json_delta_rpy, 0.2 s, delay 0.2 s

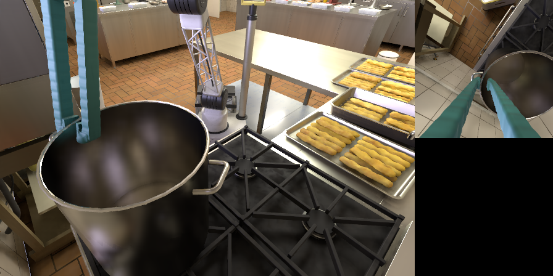R 990 -256 301, 29 -14 -95, 28 96 -5, 26. Camera 1361 61 589, -78 -7 -63, -8 100 -1

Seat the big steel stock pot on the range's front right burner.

{"arm": {"position": {"x": -20.2, "y": 4.9, "z": 30.8}, "rotation": {"roll": -1.3, "pitch": -3.7, "yaw": -0.1}, "grip": 0.35}}
